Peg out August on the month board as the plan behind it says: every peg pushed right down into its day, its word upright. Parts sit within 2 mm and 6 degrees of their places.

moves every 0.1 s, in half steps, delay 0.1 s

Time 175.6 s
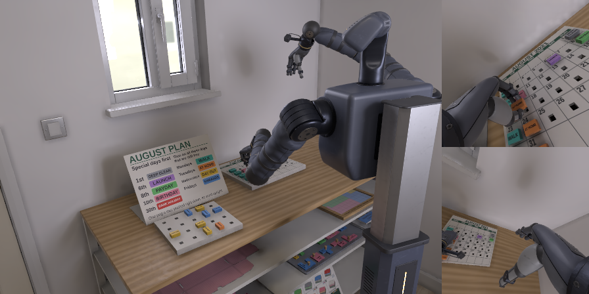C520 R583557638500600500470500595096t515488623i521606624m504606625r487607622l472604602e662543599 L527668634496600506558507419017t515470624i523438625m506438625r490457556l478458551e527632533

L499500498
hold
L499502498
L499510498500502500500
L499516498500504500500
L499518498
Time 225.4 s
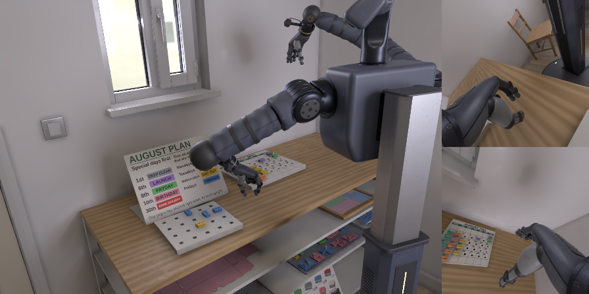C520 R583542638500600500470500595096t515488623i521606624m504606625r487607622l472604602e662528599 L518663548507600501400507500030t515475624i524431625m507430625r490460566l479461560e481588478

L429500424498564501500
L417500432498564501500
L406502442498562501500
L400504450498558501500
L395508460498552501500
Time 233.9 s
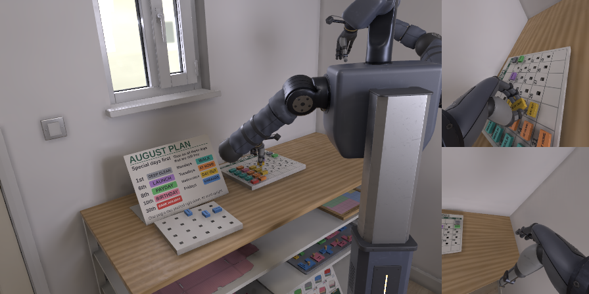C520 R637542640500600500505500600096t515488623i521606624m504606625r487607622l472604602e698528576 L539663636502600507491507401017t515470624i524438625m507438625r490457556l478458551e503608535

L453504573501436502500
L452506571501436504500t501487496i499505499
L457508565501442504500
L468510556500450503500
L478512540500464503500t501488497
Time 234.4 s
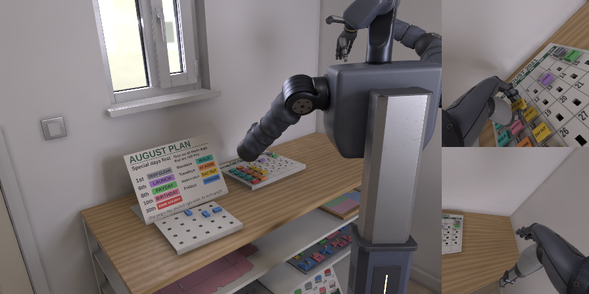C520 R637542640500600500505500600096t515488623i521606624m504606625r487607622l472604602e698528576 L526665656498600506549506413017t514470624i524437625m507437626r490457556l478458551e524614552

L486512524500478503500t501489497m499506498
L491510512501488502500i499505499
L497508502501496502500t501490497i500504499
Lm500505498
hold
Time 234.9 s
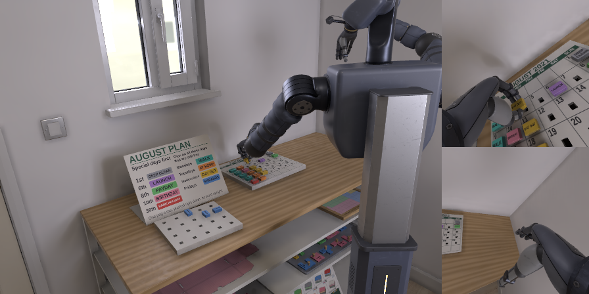C520 R637542640500600500505500600096t515488623i521606624m504606625r487607622l472604602e698528576 L525668659497600506558507419018t515470624i524437626m506437626r490457556l478458551e528614557

Lt501491498
L500500500
L500502500
L500508500i499503499
L500516500500502500500
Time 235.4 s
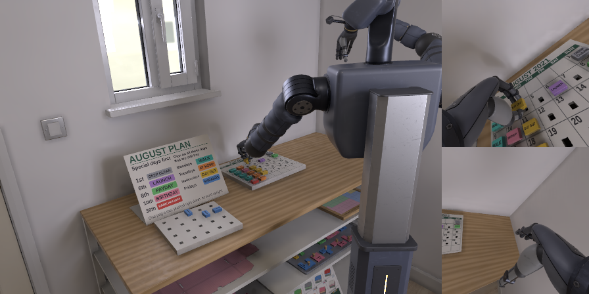C520 R637542640500600500505500600096t515488623i521606624m504606625r487607622l472604602e698528576 L525668659496600506558507419018t515470624i524438625m506438626r490457556l478458551e528614557

L502518499
L502516499
L500514500
L500512500
hold
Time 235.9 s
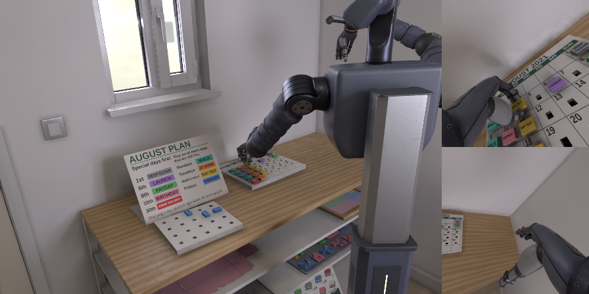C520 R637542640500600500505500600096t515488623i521606624m504606625r487607622l472604602e698528576 L524673659496600506557507418018t515470624i524437625m506437626r490457556l478458551e530614557

L502502499
hold
hold
L500506500
L500512500
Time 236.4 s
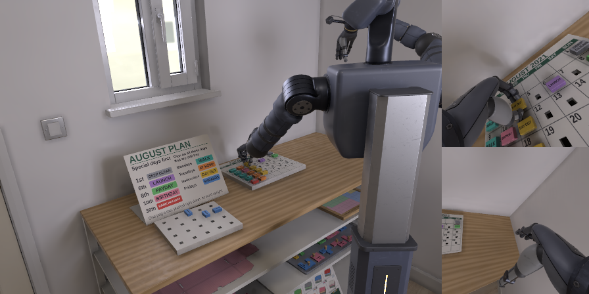C520 R637542640500600500505500600096t515488623i521606624m504606625r487607622l472604602e698528576 L525674659496600506557507418018t515470624i524437625m506437626r490457556l478458551e530614557

L500512500
L500510500
L500506500
L502504499t501493498m500504499
Lt500497500i500501500m500501500
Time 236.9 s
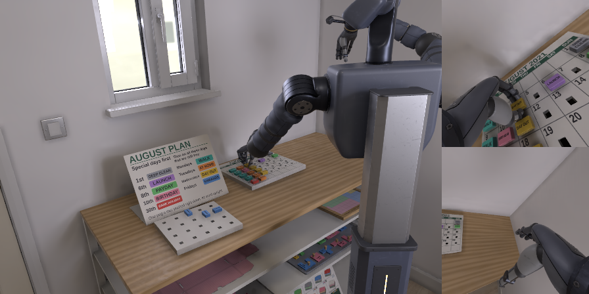C520 R637542640500600500505500600096t515488623i521606624m504606625r487607622l472604602e698528576 L525676660496600506557507418018t515470624i524437625m506437626r490457556l478458551e531614557

L500500500t500501500i500499500m500499500
L500494500t500502500i500498500m500498500
L499486498t500503500i500497500m500497500
L499474498t500504500i500496500m500496500
L499464498500502500500i500496500m500495500r500502504l500502504
L494462492500508500500r500501504l500501503
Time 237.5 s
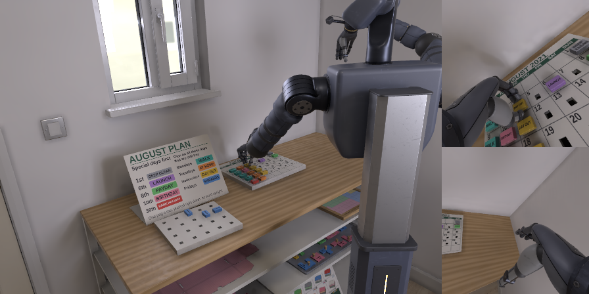C520 R637542640500600500505500600096t515488623i521606624m504606625r487607622l472604602e698528576 L525673659496600506557507418025t515474624i524433626m506433626r490457556l478458551e530614557

L488466484500516500500m500499499r500502507l501502505
L477472470500530500500l500500503
L467478458500542500500r500500504l500500503e418486445
L460486440500552500500r500500502l500500502
L456492425499558498500r500500502
